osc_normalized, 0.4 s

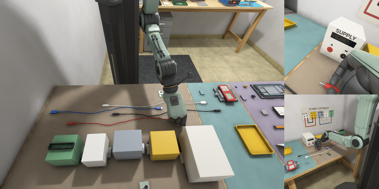R 443 -290 -3, 20 15 -97, 60 -80 0, 0, tips 22 41 128, 25 66 130, 8 53 81, -13 48 73. Base. Camera 453 -673 564, -33 56 -76, 84 54 3

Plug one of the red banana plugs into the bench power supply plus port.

[-0.001, 0.001, 0.024, 0.002, 0.002, -0.014, 1.00, 0.000, 0.000, 0.000, 0.000, 0.000, 0.000, 0.000, 0.007, -0.021, 0.000, 0.012, -0.024, 0.000, 0.000, 0.000]
